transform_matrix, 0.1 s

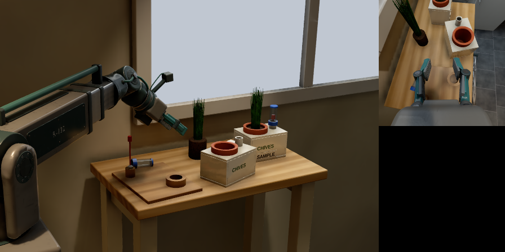R 637 405 158, 74 12 -67, 17 -98 1, 50. Camera -118 -1067 723, 45 83 -32, 88 -47 2
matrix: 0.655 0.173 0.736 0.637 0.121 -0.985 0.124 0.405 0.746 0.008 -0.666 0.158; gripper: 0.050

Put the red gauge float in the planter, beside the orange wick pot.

matrix: 0.648 0.258 0.716 0.576 0.180 -0.966 0.185 0.431 0.740 0.009 -0.673 0.165; gripper: 0.043
